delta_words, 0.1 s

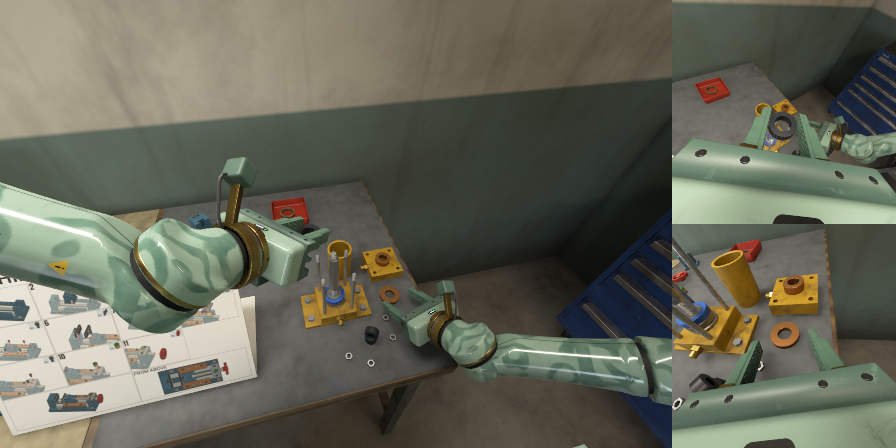R 151 587 361, -42 49 77, 88 0 48, 64. L -40 296 298, 47 48 74, 84 0 -54, 36. Base. Head -13 44. Camera 621, 0 69 72, 100 0 0

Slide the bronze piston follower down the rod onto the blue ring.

R left 6 down 6 away 11 tipaway 0 L right 0 close 36 B500500500
